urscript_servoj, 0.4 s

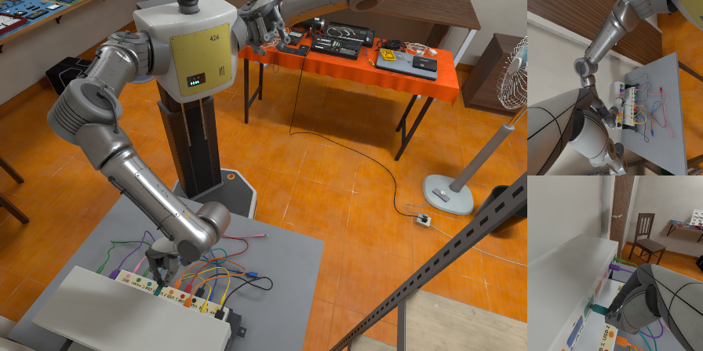R joints 96 52 -124 69 -83 89 4, 639 -444 177, 27 -35 -90, -84 -55 -4, 0, tips 17 41 134, 18 58 136, 7 49 67, -11 47 60. L joints 100 62 -41 134 105 -73 -2, 446 30 567, 50 0 -86, 13 99 8, 16, tips 16 -28 122, 17 -74 124, 7 -47 80, -11 -44 71. Torso joints 770. Base. Camera 998 -435 923, -50 42 -76, 60 80 4
servoj([1.6726, 0.9137, -2.1714, 1.2028, -1.4567, 1.5517, 0.0731]) # right
rq_move(255) # right
set_thumb([0.017, 0.041, 0.134]) # right
set_index([0.018, 0.058, 0.136]) # right
set_middle([0.007, 0.049, 0.067]) # right
set_ring([-0.011, 0.047, 0.060]) # right
servoj([1.7485, 1.0763, -0.7106, 2.3385, 1.8403, -1.2744, -0.0424]) # left
rq_move(214) # left
set_thumb([0.016, -0.028, 0.122]) # left
set_index([0.017, -0.074, 0.124]) # left
set_middle([0.007, -0.047, 0.080]) # left
set_ring([-0.011, -0.044, 0.071]) # left
set_torso([0.770])
set_base([0.000, 0.000, 0.0000])

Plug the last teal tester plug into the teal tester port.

servoj([1.6687, 0.9147, -2.1716, 1.1900, -1.4587, 1.5494, 0.0604]) # right
set_thumb([0.018, 0.055, 0.130]) # right
set_index([0.020, 0.044, 0.130]) # right
servoj([1.7485, 1.0754, -0.7113, 2.3378, 1.8396, -1.2745, -0.0426]) # left
set_thumb([0.016, -0.027, 0.122]) # left
set_index([0.017, -0.074, 0.123]) # left
set_middle([0.007, -0.047, 0.081]) # left
set_ring([-0.011, -0.044, 0.070]) # left
